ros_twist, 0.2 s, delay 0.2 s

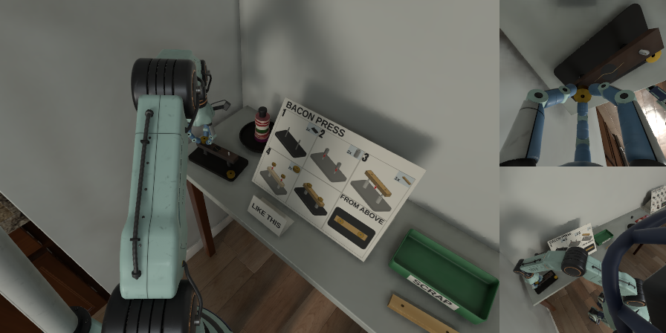R 542 281 87, 0 0 -100, -97 -25 0, 22, tips 0 -19 146, 16 10 146, -16 9 146. Base. Camera -71 -189 811, 59 29 -76, 43 -90 -1

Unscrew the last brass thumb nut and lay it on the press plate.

twist: {linear: {x: 0.000, y: 0.000, z: 0.000}, angular: {x: 0.00, y: 0.00, z: 0.00}}
gripper: {position: 0.007}
thumb: {thumb_x: 0.000, thumb_y: 0.000, thumb_z: 0.000}
index: {index_x: 0.000, index_y: 0.000, index_z: 0.000}
middle: {middle_x: 0.000, middle_y: 0.000, middle_z: 0.000}
cmd_vel: {linear: {x: 0.000, y: 0.000}, angular: {z: 0.00}}
